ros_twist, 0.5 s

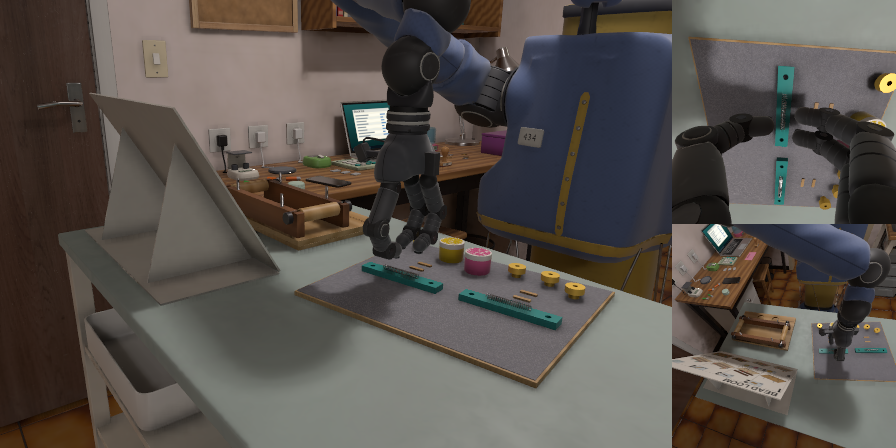R 730 92 53, 0 0 -100, -99 -16 0, 22, tips 0 -23 158, 15 22 160, -15 22 160. Base. Camera 1281 591 319, -62 -73 -29, -76 64 0

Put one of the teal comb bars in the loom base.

twist: {linear: {x: 0.003, y: -0.002, z: -0.067}, angular: {x: 0.00, y: 0.00, z: 0.00}}
gripper: {position: 0.022}
thumb: {thumb_x: 0.000, thumb_y: 0.000, thumb_z: 0.000}
index: {index_x: 0.000, index_y: 0.000, index_z: 0.000}
middle: {middle_x: 0.000, middle_y: 0.000, middle_z: 0.000}
cmd_vel: {linear: {x: 0.000, y: 0.000}, angular: {z: 0.000}}
